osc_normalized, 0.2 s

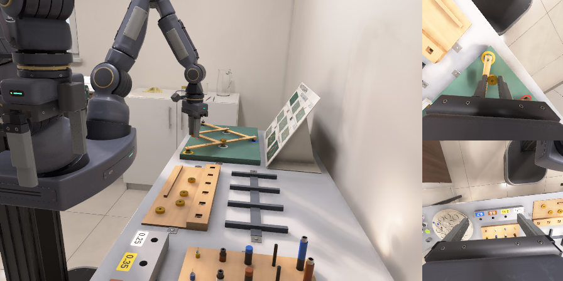R 268 -421 255, 0 0 -100, 0 100 0, 110. L 334 298 90, 0 -1 -100, -70 71 0, 24. Base. Camera 543 -799 430, -12 94 -31, 99 14 4

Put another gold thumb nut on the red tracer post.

[0.000, 0.000, 0.000, 0.000, 0.000, 0.000, -1.00, -0.029, 0.238, -0.004, 0.008, 0.003, 0.200, 1.00, 0.000, 0.000, 0.000]
